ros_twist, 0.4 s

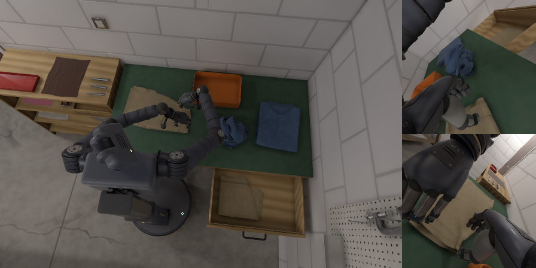R 568 -207 902, 0 0 -100, 4 100 0, 50, tips 15 14 124, 21 79 126, 4 79 126, -13 80 122, -28 82 109. L 428 -189 902, 0 0 -100, 3 100 0, 50, tips 15 -14 124, 21 -79 126, 4 -79 126, -13 -80 122, -28 -82 110. Base. Camera -186 -345 2361, 36 2 -93, 6 -100 0

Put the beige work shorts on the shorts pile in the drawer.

right_twist: {linear: {x: 0.005, y: -0.003, z: -0.088}, angular: {x: 0.00, y: 0.00, z: 0.00}}
right_gripper: {position: 0.050}
right_thumb: {thumb_x: 0.000, thumb_y: 0.000, thumb_z: 0.000}
right_index: {index_x: 0.000, index_y: 0.000, index_z: 0.000}
right_middle: {middle_x: 0.000, middle_y: 0.000, middle_z: 0.000}
right_ring: {ring_x: 0.000, ring_y: 0.000, ring_z: 0.000}
right_little: {little_x: 0.000, little_y: 0.000, little_z: 0.000}
left_twist: {linear: {x: 0.012, y: -0.023, z: -0.088}, angular: {x: 0.00, y: -0.01, z: -0.06}}
left_gripper: {position: 0.050}
left_thumb: {thumb_x: 0.000, thumb_y: 0.000, thumb_z: 0.000}
left_index: {index_x: 0.000, index_y: 0.000, index_z: 0.000}
left_middle: {middle_x: 0.000, middle_y: 0.000, middle_z: 0.000}
left_ring: {ring_x: 0.000, ring_y: 0.000, ring_z: 0.000}
left_little: {little_x: 0.000, little_y: 0.000, little_z: 0.000}
cmd_vel: {linear: {x: 0.000, y: 0.000}, angular: {z: 0.000}}
